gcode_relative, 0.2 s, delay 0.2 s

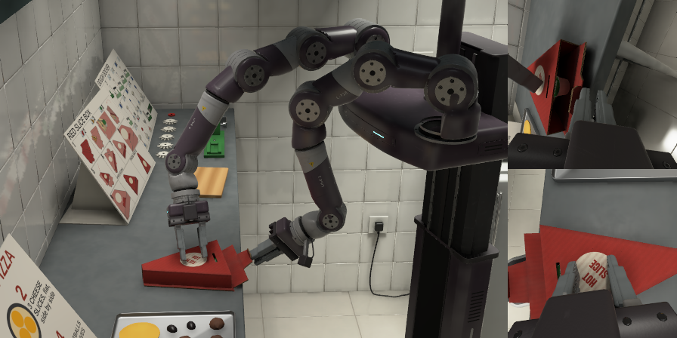R 559 -47 958, 4 54 -84, 100 -9 0, 40. L 403 -35 926, 69 -41 -60, -63 6 -77, 10. Base. Camera 918 1355 1824, -31 -86 -41, -94 34 0

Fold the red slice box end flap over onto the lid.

T1 G91 G1 X0.0 Y0.0 Z0.0 A0.0 B0.0 C0.0 S40.5
T2 G91 G1 X15.2 Y-1.5 Z8.6 A0.1 B-0.4 C0.0 S35.9
